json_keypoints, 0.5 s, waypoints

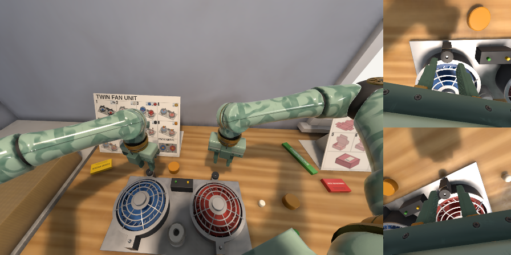R 380 -232 949, 0 0 -100, -59 -81 0, 35. L 463 35 936, 0 0 -100, -60 -80 0, 35. Base. Camera 143 -28 1385, 70 -25 -67, -34 -94 0
{"right": {"points": [379.1, -232.0, 1068.7, 395.7, -209.5, 948.8, 363.4, -254.2, 948.6]}, "left": {"points": [462.5, 35.6, 1055.9, 446.3, 13.3, 935.9, 479.6, 57.3, 935.9]}, "base": [0.0, 0.0, 0.000]}

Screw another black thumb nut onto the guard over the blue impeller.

{"right": {"points": [416.6, -294.6, 1069.2, 439.0, -277.8, 949.3, 394.5, -310.5, 949.1]}, "left": {"points": [463.2, 35.3, 1061.1, 447.5, 12.5, 941.1, 479.3, 57.6, 941.1]}}
